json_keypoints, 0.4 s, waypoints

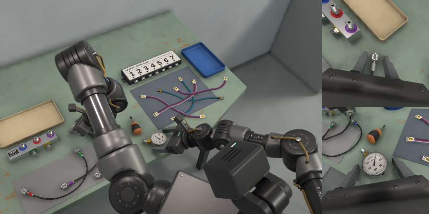R 433 333 21, 0 79 -62, 100 1 0, 86. L 341 657 20, -4 64 -76, 100 7 0, 42. Camera -242 99 1124, 58 21 -78, 41 -91 6
{"right": {"points": [433.3, 238.4, 95.5, 379.9, 332.5, 21.3, 485.9, 333.1, 21.4]}, "left": {"points": [346.7, 580.1, 112.1, 372.1, 659.3, 20.3, 310.6, 655.1, 20.3]}}

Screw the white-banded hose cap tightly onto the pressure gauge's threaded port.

{"right": {"points": [433.1, 240.6, 91.7, 379.6, 334.6, 17.5, 485.6, 335.3, 17.6]}, "left": {"points": [346.7, 581.0, 109.5, 372.2, 660.2, 17.7, 310.8, 655.9, 17.6]}}
